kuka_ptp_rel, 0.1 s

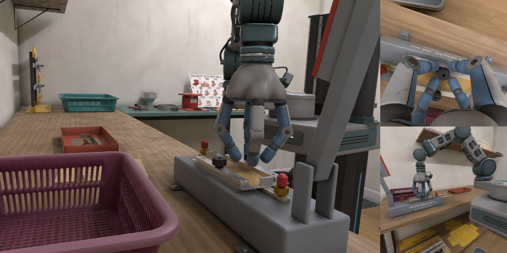R joints 29 -80 31 93 -1 56 -1, 469 253 99, 0 1 -100, 61 79 0, 32, tips 0 -25 157, 26 0 157, 0 26 158, -26 0 158. Torso joints 532. Camera 871 664 230, -54 -83 -15, -84 54 3

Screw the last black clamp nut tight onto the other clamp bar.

PTP_REL {A1 -0.09, A2 0.17, A3 0.04, A4 -0.04, A5 -0.08, A6 0.05, A7 -11.48}
